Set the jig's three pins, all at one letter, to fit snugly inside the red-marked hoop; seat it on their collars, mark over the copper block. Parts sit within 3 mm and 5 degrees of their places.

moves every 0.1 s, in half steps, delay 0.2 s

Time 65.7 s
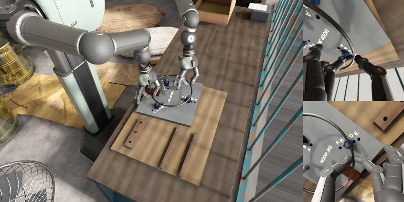C552 R487708425512598482406505466002t500489645i523578644m500509647r477581644e451599382 L538707443506591459593509534002t500511645i523422645m500491647r477422645e521617542

R499520499 L497520497
R497522500 L496522499
R497524500 L496522499
R497520500 L497518500
R499514499 L496514502
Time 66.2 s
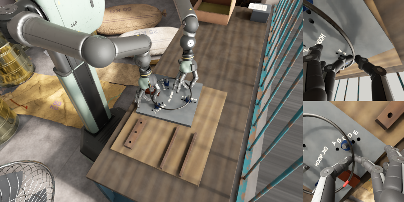C552 R486715425512598482406505466002t500489645i523578644m500509647r477581644e451603383 L538714443506591459593509534002t500511645i523422645m500491647r477422645e521620541

R499508499 L496508499
hold
L497498500
hold
Rt500504498m500491496r500499500 Lt500494498m500507498
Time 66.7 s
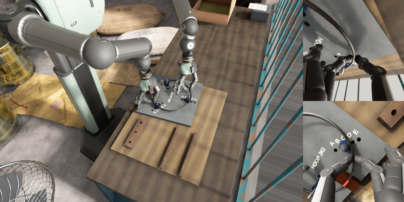C552 R487718425512598482406505466002t500490644i523578644m500509647r477581644e451606384 L538717443506591459594509534002t500511645i523422645m500491647r477422645e520622541

R497498500t500501500m500497499 Lt500498499m500502499
Rt500499500m500501500r500501500 Lt500501500m500499500
R497498500r500501500 L497496500
Rt500499500 Lt500501500m500499500
Rt500499500m500500499 Lt500501500
Rt500496500i500503499m500503500r500502499 L497498500t500503500m500497500
Rt500493500i500510495m500508499r500509495 Lt500507499i500492496m500494499r500492496
R497496500t500490500i500513493m500510499r500511493 L497496500t500509500i500486492m500491500r500486492
R497482500i500514492m500508500r500510494 L497482500t500508500i500486492m500492500r500486492
R497464500i500512492r500511491 L499464499t500505500i500487491m500494500r500487491
